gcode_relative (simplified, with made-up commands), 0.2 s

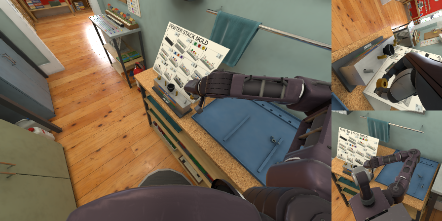R 460 -137 129, 27 -31 -91, 75 66 0, 8, tips 13 25 104, 13 54 105, 6 38 53, -9 36 47, -18 35 43. Base. Camera 123 -4 505, 57 -2 -82, -3 -100 0

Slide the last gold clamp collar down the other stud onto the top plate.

G91 G1 X1.4 Y17.0 Z-6.7 A-0.1 B-0.5 C0.3 S0.0
